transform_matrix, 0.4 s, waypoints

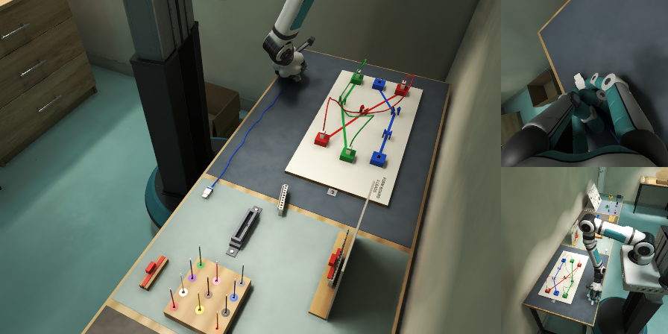R 322 119 793, 11 66 -74, -12 -73 -67, 19, tips 0 29 98, 14 -4 145, 6 -10 116, -5 -11 115, -14 -4 145. Base. Camera 511 -1080 1582, -19 65 -73, 96 28 -1
matrix: 0.987 -0.118 0.111 0.322 -0.162 -0.732 0.662 0.119 0.003 -0.671 -0.742 0.793; gripper: 0.019; thumb: 0.000 0.029 0.098; index: 0.014 -0.004 0.145; middle: 0.006 -0.010 0.116; ring: -0.005 -0.011 0.115; little: -0.014 -0.004 0.145
base: 0.000 0.000 0.000

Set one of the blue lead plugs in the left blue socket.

matrix: 0.987 -0.116 0.109 0.322 -0.159 -0.733 0.662 0.119 0.003 -0.671 -0.742 0.792; gripper: 0.024; thumb: 0.000 0.028 0.100; index: -0.006 0.002 0.132; middle: -0.009 -0.012 0.101; ring: 0.010 -0.014 0.098; little: 0.006 0.002 0.131
base: -0.001 0.000 0.000
